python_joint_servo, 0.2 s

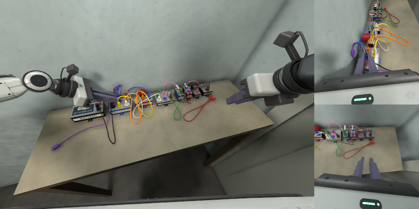R joints 127 78 -113 139 80 -79 62, 410 -289 1036, 47 0 -88, 0 -100 0, 21. L joints 90 65 -104 104 116 -34 -43, 527 178 944, 35 -65 -67, -89 -46 -2, 11. Torso joints 373. Base. Head -2 50. Camera 147 -3 1338, 65 -3 -76, -4 -100 0
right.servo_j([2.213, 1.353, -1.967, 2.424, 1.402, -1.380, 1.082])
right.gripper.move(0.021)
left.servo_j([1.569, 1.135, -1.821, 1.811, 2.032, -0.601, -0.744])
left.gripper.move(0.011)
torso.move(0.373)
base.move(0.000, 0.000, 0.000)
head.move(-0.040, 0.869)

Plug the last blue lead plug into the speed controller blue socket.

right.servo_j([2.213, 1.352, -1.967, 2.424, 1.402, -1.380, 1.082])
left.servo_j([1.568, 1.133, -1.821, 1.807, 2.034, -0.605, -0.747])
left.gripper.move(0.000)
